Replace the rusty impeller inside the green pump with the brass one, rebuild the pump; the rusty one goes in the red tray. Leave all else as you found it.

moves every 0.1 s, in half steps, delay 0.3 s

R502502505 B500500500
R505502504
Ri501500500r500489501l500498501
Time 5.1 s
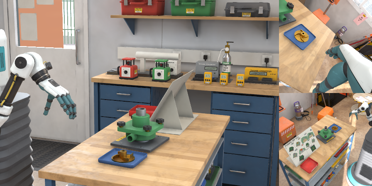C511 R428600633500600500596500472096t515488623i521606624m504606625r487607622l472604602e360613623

Ri502500500m501500500r500458494l502476507
Ri502500500m502500500r502437467l506446496
Rm502500500r503449447l507439468
Rr502476456l505461455
Rr501496479l501489465
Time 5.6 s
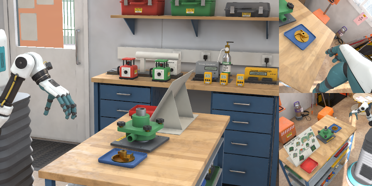C511 R428600634500600500596500472096t515488623i522605624m504606625r487578620l473590608e361613623

Rl500501483
Rr500500498
R506496502r500501496l501500497
R506482502e482474471
R506466502r500500498e480456472
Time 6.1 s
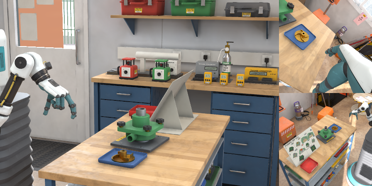C511 R428600634500600500596500472096t515488623i523606624m506606625r490539570l478539562e360613623

R505454504r500500499e479444474
R505460504e477448475
R505472504e475460475
hold
hold
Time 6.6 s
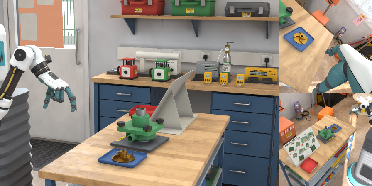C511 R428592633500600500596500472096t515488623i523606624m506606625r490540566l479539560e361606623

hold
hold
hold
hold
hold
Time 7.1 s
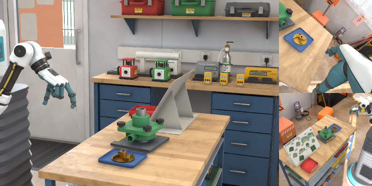C511 R428589633500600500596501472096t515488623i523606624m506606625r490540566l479539560e360602624

R507500504501500498500
R509500505503502497500
R512502508506502496500
R516502510508504494500
R518502510509504492500
R521502512511504491500
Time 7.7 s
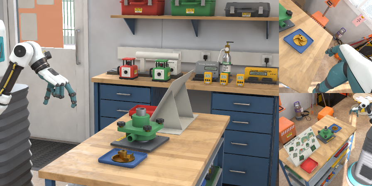C511 R428589634501600502596499472096t515488623i523606624m506606625r490540566l479539560e360602623

R523502514516506491500
R526502517518508489500
R528500518522508486500
R529498520526508486500
R531496521530510485500
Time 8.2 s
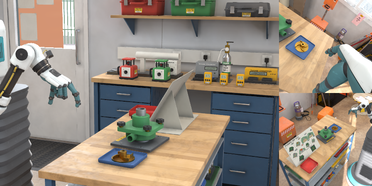C511 R432589636509599513595496468096t515488623i523606624m506606625r490540566l479539560e359603623

R532494524533512484500
R533492522537512483500
R533488522542514483500
R533484522546514482500
R531482519550516483500
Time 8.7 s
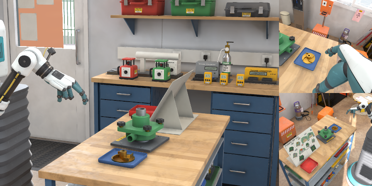C511 R440587642523591535591493458096t515488623i523606624m506606625r490540566l479539560e356604623

R531478515556516485500
R530474510560518485500
R530470506567520485500
R528466499570520486500
R525464488574520487500
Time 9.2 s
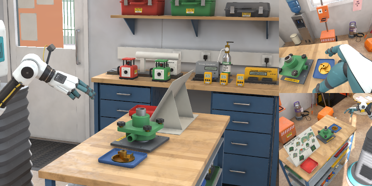C511 R447581648541563566584502445096t515488623i523606624m506606625r490540566l479539560e351605621

R523464476578522488500
R520462465582522488500
R518464453586522489500
R517466438591524489500
R511470424593524487500
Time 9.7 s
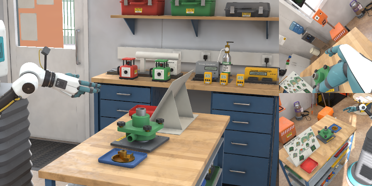C511 R453570645559508580575531441096t515488623i523606624m506606625r490540566l479539560e345606620

R505472411597524487500
R497476398603522484500
R488478386608522480500
R479482377611520477500
R470482370615518472500
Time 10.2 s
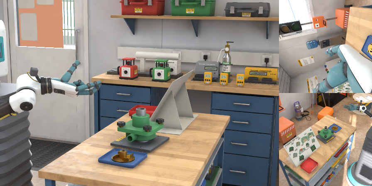C511 R456559625570446546570563467096t515488623i523606624m506606625r490540566l479539560e338606618

R465490366618516469500e463488477
R460500364620514465500e464484475
R458510374616512463500e467484474
R460516387612510462500
R467512411603506463500
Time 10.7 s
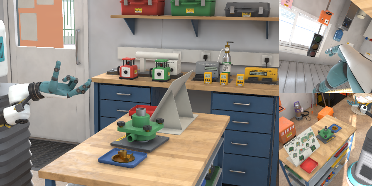C511 R447554588555424465583552519096t515488623i523606624m506606625r490540566l479539560e332605615

R480504436593500462500
R491496457586494464500
R501488473579490466500
R508486488574486468500
R513488498572484469500
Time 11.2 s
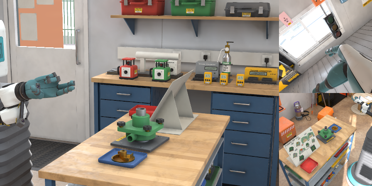C511 R437560560536470411592494539096t515488623i523606624m506606625r490540566l479539560e330604612

R518490504571482471500
R520494511570482475500
R521498518568482479500
R524500523565482482500
R524500529565480484500
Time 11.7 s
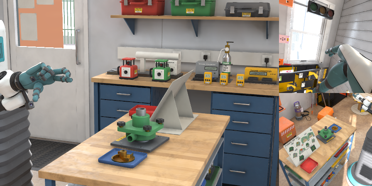C511 R438560557547519414578446531096t515488623i523606624m506606625r490540566l479539560e332601608

R524500536564480486500
R523502539563480490500
R522504541559482495500
R518512540555484500500
R514522534553488505500
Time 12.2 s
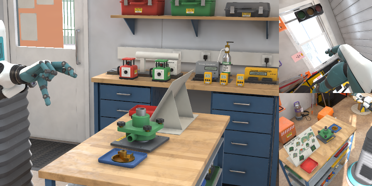C511 R443561565565553446565424505096t515488623i523606624m506606625r490540566l479539560e333598604

R505538523552494516500
R494556506545502528500
R482570490536508536500
R474574478527512539500
R467574472518516540500
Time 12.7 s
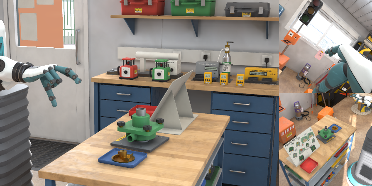C511 R444567574565574483570433476096t515488623i523606624m506606625r490540566l479539560e333594600

R464566471512516538500
R464560471511514537500
R463552473509514535500
R464544475507514530500
R465538480506512527500
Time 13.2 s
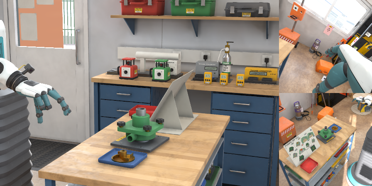C511 R434586568537593494583465456096t515488623i523606624m506606625r490540566l479539560e330590596

R468532483504510525500
R471528486505510523500
R477524488504508518500
R482518490503506516500
R487514494502506513500
